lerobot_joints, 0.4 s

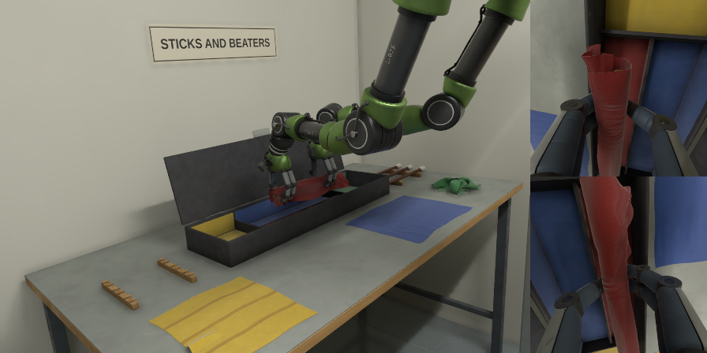R joints -15 21 75 -9 -64 -164, 616 -90 914, -14 0 -99, -99 0 14, 10, tips 0 -13 145, 12 13 146, -12 14 147. L joints -13 20 76 -7 -64 -166, 617 110 914, -14 0 -99, 99 0 -14, 0, tips 0 5 143, 12 -7 145, -12 -8 145. Torso joints 750. Base. Camera -289 1004 1295, 72 -65 -24, -68 -73 -8
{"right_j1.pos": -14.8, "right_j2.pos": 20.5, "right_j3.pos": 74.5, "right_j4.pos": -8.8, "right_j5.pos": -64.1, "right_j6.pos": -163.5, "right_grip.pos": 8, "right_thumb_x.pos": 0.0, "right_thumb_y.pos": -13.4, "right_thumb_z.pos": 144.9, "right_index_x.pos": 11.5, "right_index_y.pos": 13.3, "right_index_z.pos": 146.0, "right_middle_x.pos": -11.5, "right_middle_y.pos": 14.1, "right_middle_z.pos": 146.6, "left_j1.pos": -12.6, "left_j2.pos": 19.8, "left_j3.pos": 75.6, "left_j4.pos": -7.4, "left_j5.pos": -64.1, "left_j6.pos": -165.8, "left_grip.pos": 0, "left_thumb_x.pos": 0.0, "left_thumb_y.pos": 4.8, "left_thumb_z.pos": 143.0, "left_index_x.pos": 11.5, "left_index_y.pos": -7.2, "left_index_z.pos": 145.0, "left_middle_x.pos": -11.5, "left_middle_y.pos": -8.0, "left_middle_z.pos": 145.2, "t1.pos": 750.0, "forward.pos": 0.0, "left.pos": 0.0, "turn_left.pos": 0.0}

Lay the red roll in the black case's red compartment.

{"right_j1.pos": -14.8, "right_j2.pos": 20.5, "right_j3.pos": 74.6, "right_j4.pos": -8.8, "right_j5.pos": -64.1, "right_j6.pos": -163.5, "right_grip.pos": 0, "right_thumb_x.pos": 0.0, "right_thumb_y.pos": -9.5, "right_thumb_z.pos": 143.6, "right_index_x.pos": 11.5, "right_index_y.pos": 10.5, "right_index_z.pos": 145.0, "right_middle_x.pos": -11.5, "right_middle_y.pos": 9.7, "right_middle_z.pos": 145.5, "left_j1.pos": -12.6, "left_j2.pos": 19.8, "left_j3.pos": 75.6, "left_j4.pos": -7.4, "left_j5.pos": -64.1, "left_j6.pos": -165.8, "left_grip.pos": 0, "left_thumb_x.pos": 0.0, "left_thumb_y.pos": 0.8, "left_thumb_z.pos": 141.2, "left_index_x.pos": 11.5, "left_index_y.pos": -4.0, "left_index_z.pos": 144.1, "left_middle_x.pos": -11.5, "left_middle_y.pos": -5.1, "left_middle_z.pos": 143.7, "t1.pos": 750.1, "forward.pos": 0.0, "left.pos": -0.1, "turn_left.pos": 0.0}
